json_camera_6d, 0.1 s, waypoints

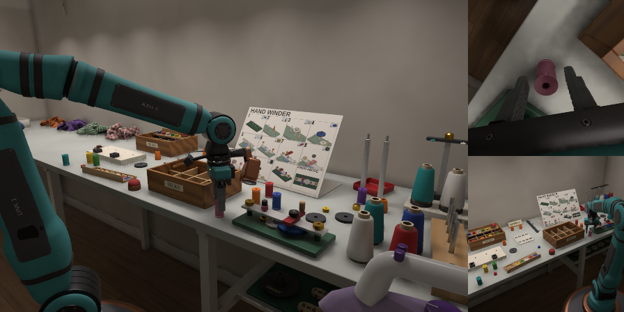R -43 140 925, 1 96 27, -27 -25 93, 48. Base. Camera 1220, -1 -96 -26
{"arm": {"position": [-0.043, 0.140, 0.925], "rotation": [-0.964, 0.081, -0.253, -0.265, -0.254, 0.930], "gripper": 0.048}, "base": [0.000, 0.000, 0.000]}

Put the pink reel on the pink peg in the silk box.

{"arm": {"position": [-0.043, 0.140, 0.925], "rotation": [-0.960, 0.083, -0.268, -0.281, -0.251, 0.926], "gripper": 0.008}, "base": [0.000, 0.000, 0.000]}
